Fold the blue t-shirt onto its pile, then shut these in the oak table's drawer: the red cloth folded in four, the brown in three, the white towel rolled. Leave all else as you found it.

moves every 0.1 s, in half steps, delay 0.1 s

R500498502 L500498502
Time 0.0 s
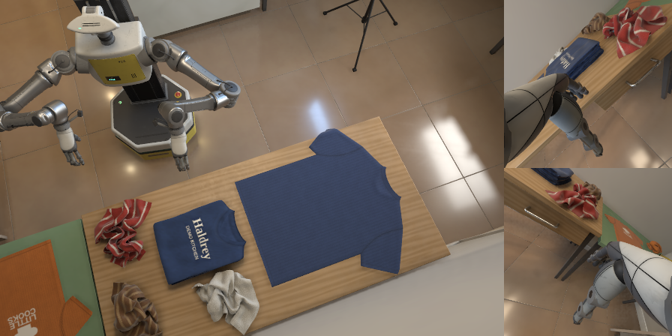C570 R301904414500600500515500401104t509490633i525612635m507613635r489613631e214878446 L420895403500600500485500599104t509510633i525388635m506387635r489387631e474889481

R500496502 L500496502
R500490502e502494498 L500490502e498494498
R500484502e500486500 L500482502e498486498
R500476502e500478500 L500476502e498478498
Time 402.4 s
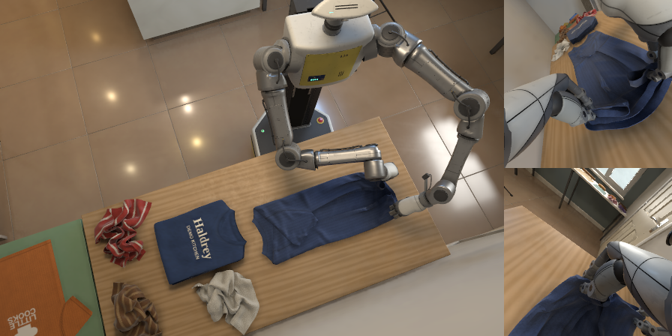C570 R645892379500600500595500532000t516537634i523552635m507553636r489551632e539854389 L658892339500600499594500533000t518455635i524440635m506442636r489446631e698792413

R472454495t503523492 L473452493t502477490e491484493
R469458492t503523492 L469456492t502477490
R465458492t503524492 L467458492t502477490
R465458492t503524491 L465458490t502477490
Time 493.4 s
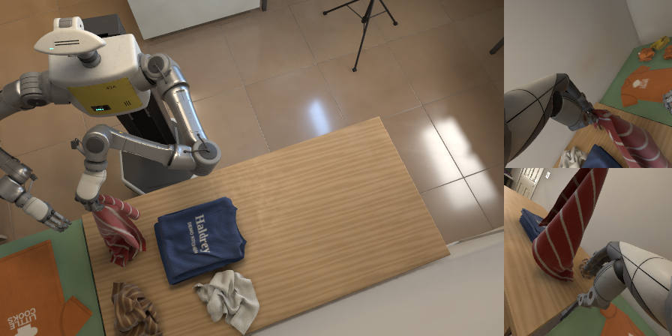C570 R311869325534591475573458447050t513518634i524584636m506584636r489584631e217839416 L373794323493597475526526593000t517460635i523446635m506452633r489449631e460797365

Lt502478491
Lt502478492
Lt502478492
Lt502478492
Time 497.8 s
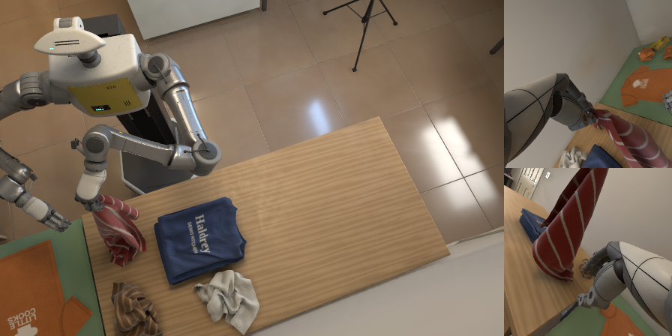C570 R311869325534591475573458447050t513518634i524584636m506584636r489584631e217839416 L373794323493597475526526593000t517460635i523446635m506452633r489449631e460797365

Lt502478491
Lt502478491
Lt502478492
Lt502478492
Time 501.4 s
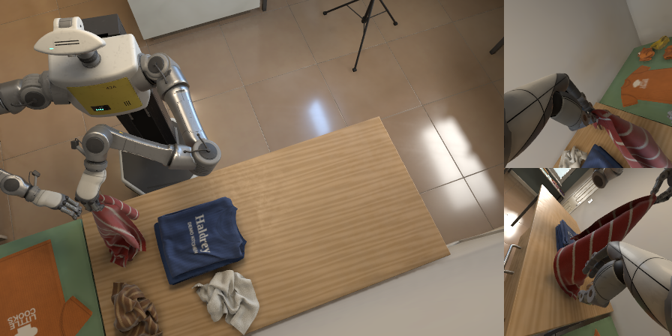C570 R322866334531588465592463489035t514524634i525575635m506576636r489576631e215801396 L373794323493597475526526593000t517460635i523446635m506452633r489449631e460797365

R526490521487474510500 Lt502478491
R524490521487476510500e509492475 Lt502478491
R524492521487476510500 Lt502478492
R524494521487476510500 Lt502478492
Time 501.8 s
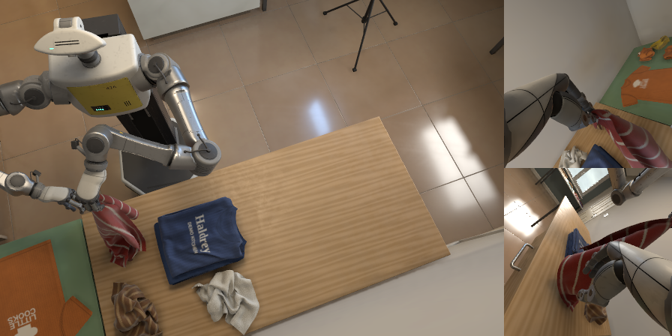C570 R327865338531587461595471511034t514526634i525575635m506576636r489576631e217797390 L373794323493597475526526593000t517460634i523446635m506452633r489449631e460797365

R526490521485476508500e515482472 Lt502478492
R528490519483476506500e515492474 Lt502478492
R532494518482476502500 Lt502478492
R534498516480476496500 Lt502478492
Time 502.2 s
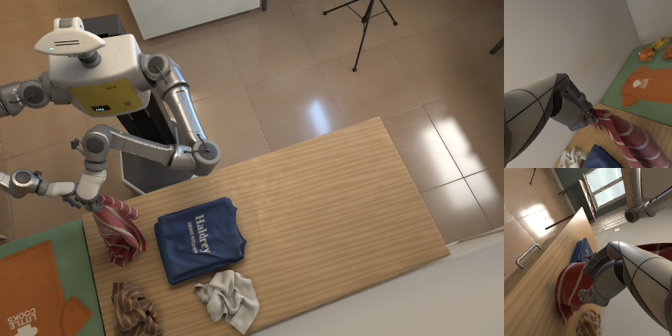C570 R333863341534583456593479531034t514526634i525575635m506576636r489576631e220794385 L373794323493597475526526593000t517460635i523446635m506452633r489449631e460797365

R537498514481476494500 Lt502478491
R537498512479478491500 Lt502478491
R539498513479478491500 Lt502478491
R539498515479476493500 Lt502478492
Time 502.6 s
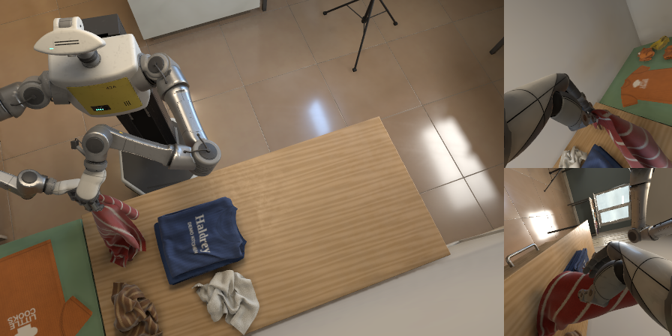C570 R341863344546574450584481550034t514526634i525575635m506576636r489576631e221803382 L373794323493597475526526593000t517460634i523446635m506452633r489449631e460797365

R539498515477476493500 Lt502478492
R539498513477476493500 Lt502478492
R537498512479476493500 Lt502478492
R537498512479476493500 Lt502478492
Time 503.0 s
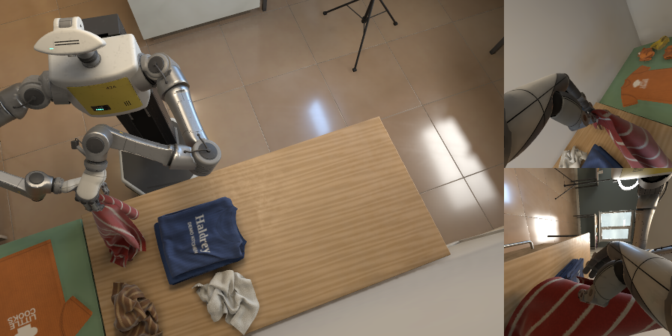C570 R350862346559562448573487568034t514526634i525575635m506576636r489576631e224813379 L373794323493597475526526593000t517460635i523446635m506452633r489449631e460797365

R537498512479478493500 Lt502478492
R537498512479478493500 Lt502478491
R539498513479476493500 Lt502478491
R533498510483480494500 Lt502478491
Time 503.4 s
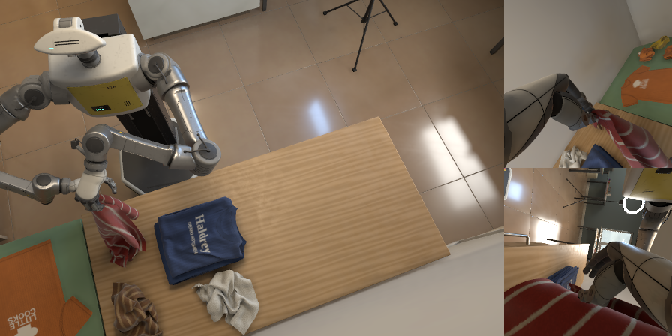C570 R358862348571550451559496581034t514526634i525575635m506576636r489576631e228821376 L373794323493597475526526593000t517460635i523446635m506452633r489449631e460797365

R517498506490490497500 Lt502478492
Lt502478492
R502498504 Lt502478492
R502498502500500500500 Lt502478492
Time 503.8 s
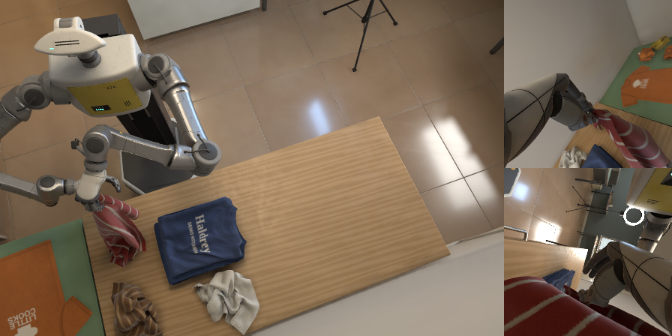C570 R362861349575546453553500585034t514526634i525575635m506576636r489576631e231826374 L373794323493597475526526593000t517460635i523446635m506452633r489449631e460796365

R502498502 Lt502478492
Lt502478492
Lt502478491
Lt502478491
Lt502478491
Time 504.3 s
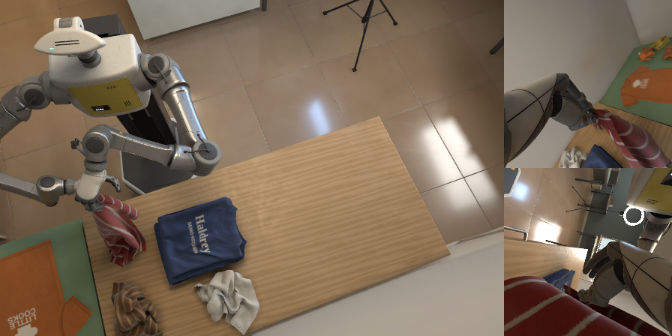C570 R362861349576545453553500585034t514526634i525575635m506576636r489576631e231826374 L373794323493597475526526593000t517460635i523446635m506452633r489449631e460797365

Lt502478492
Lt502478492
R510504499 Lt502478492
R523512491 Lt502478492
R534516486 Lt502478492
R536518484 Lt502478492
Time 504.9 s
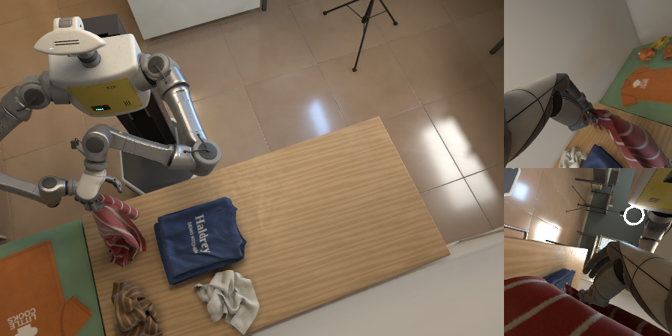C570 R364863348576545453553500585034t514526634i525575635m506576636r489576631e233827373 L373794323493597475526526593000t517460635i523446635m506452633r489449631e460796365

R536518484 Lt502478491
R534518484 Lt502478491
R534518486 Lt502478491
R534516486 Lt502478492
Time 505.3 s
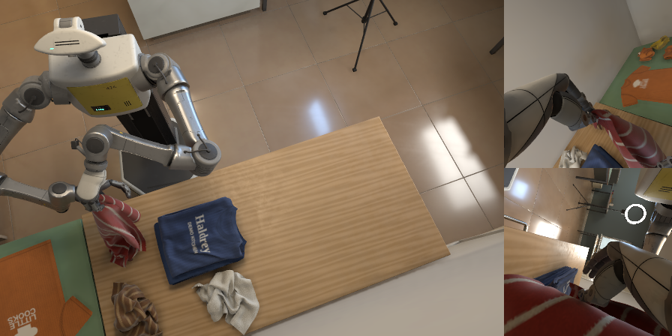C570 R372867344576545453553500585034t514526634i525575635m506576636r489576631e240832367 L373794323493597475526526593000t517460635i523446635m506452633r489449631e460796365

R527512489 Lt502478492
Lt502478492
R504500502 Lt502478492
Lt502478492
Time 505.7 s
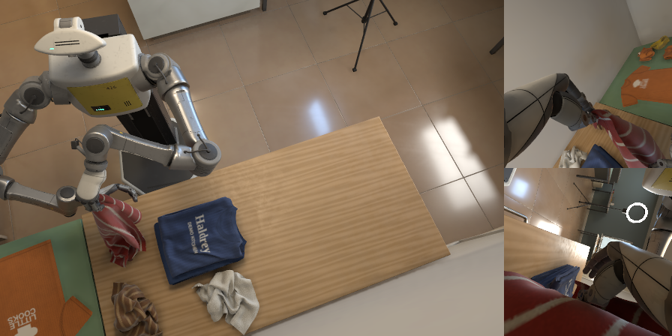C570 R377870341576545453553500585034t514526634i525575635m506576636r489576631e245835364 L373794323493597475526526593000t517460635i523446635m506452633r489449631e460796365

Lt502478492
Lt502478491
Lt502478491
Lt502478491
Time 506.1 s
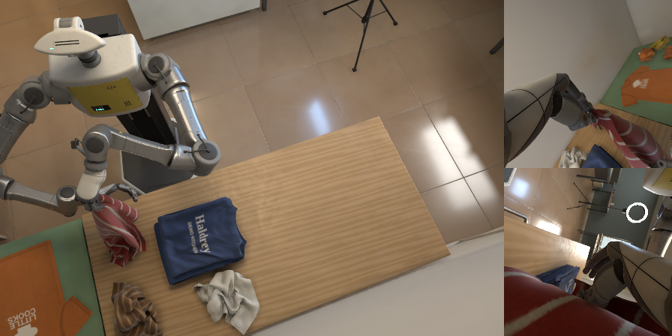C570 R377870341576545453553500585034t514526634i525575635m506576636r489576631e246835364 L373794323493597475526526593000t517460635i523446635m506452633r489449631e460796365

Lt502478492
Lt502478492
Lt502478492
Lt502478492
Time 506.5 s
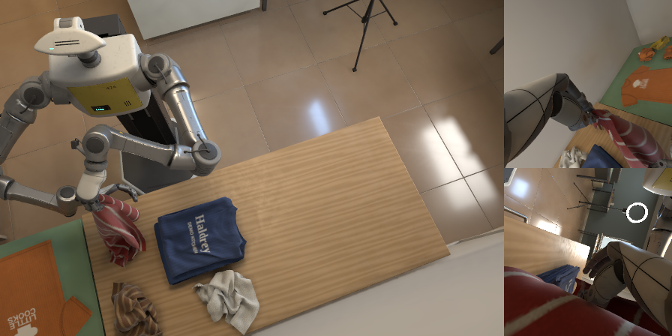C570 R377870341576545453553500585034t514526634i525575635m506576636r489576631e246835364 L373794323493597475526526593000t517460635i523446635m506452633r489449631e460796365

Lt502478492
Lt502478492
Lt502478491
Lt502478491
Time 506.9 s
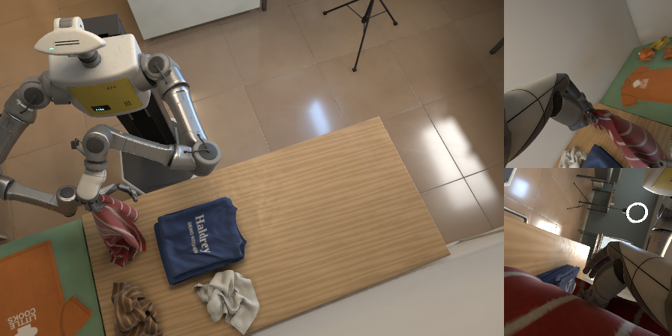C570 R377870341575545453553500585034t514526634i525575635m506576636r489576631e246835364 L373794323493597475526526593000t517460635i523446635m506452633r489449631e460796365

Lt502478491
Lt502478492
Lt502478492
Lt502478492
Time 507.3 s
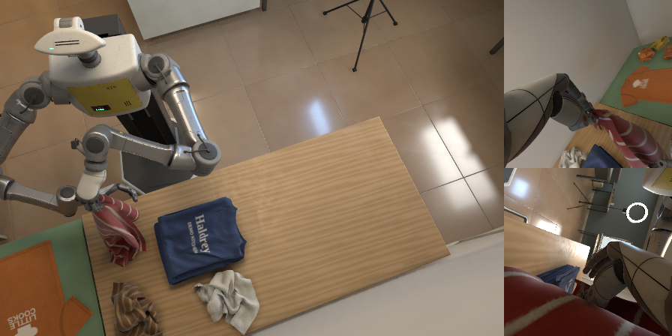C570 R377870341575545453553500585034t514526634i525575635m506576636r489576631e246835364 L373794323493597475526526593000t517460634i523446635m506452633r489449631e460796365

Lt502478492
Lt502478492
Lt502478492
Lt502478491
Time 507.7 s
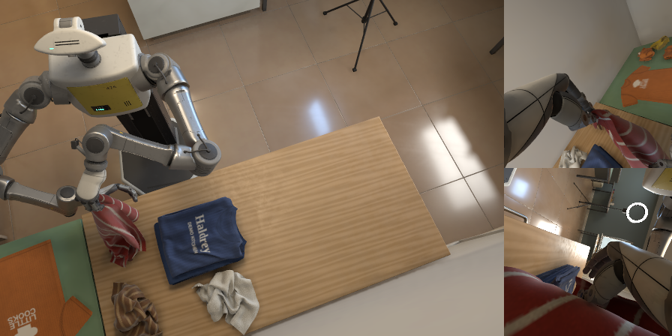C570 R377870341575545453553500585034t514526634i525575635m506576636r489576631e246835364 L373794323493597475526526593000t517460635i523446635m506452633r489449631e460796365

Lt502478491
Lt502478491
Lt502478492
Lt502478492
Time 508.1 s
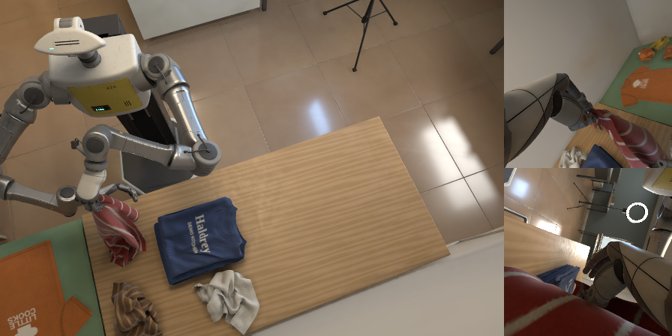C570 R377870341576545453553500585034t514526634i525575635m506576636r489576631e246835364 L373794323493597475526526593000t517460634i523446635m506452633r489449631e460796365

Lt502478492
Lt502478492
Lt502478492
Rt500502500i500499500m500497500r500498500 Lt502478492
R500498502t501505500i500496500m500494500r500495500 Lt502478491
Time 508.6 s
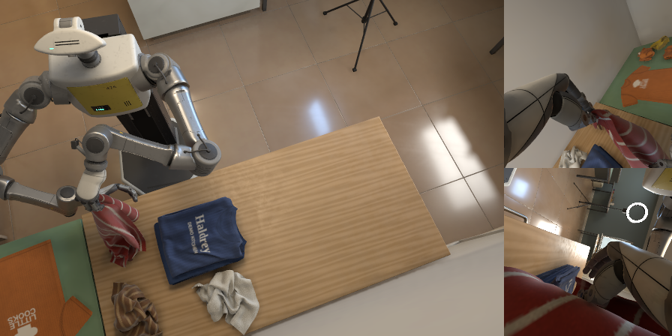C570 R377870341575545453553500585034t514526634i525575635m506576636r489576631e246835364 L373794323493597475526526593000t517460635i523446635m506452633r489449631e460796365

R500498500 Lt502478491
R500498500t501504500i500496500m500494499r500495500 Lt502478491
R500498500t501504500i500496500m500494499r500495500 Lt502478492
R500498500i500496500m500495500r500495500 Lt502478492
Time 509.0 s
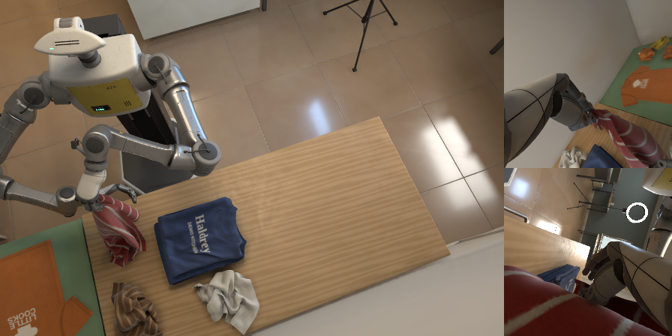C570 R377870341576545453553500585024t515530634i525571635m506569636r489571631e245835364 L373794323493597475526526593000t517460634i523446635m506452633r489449631e460796365

R500498500t501503500i500495500m500496500r500495500 Lt502478492
R500498500t501504500i500495500m500496500r500495500 Lt502478492
R500498500i500495500m500495500r500495500 Lt502478492
R500498500t501504500i500495500m500495500r500495500 Lt502478492
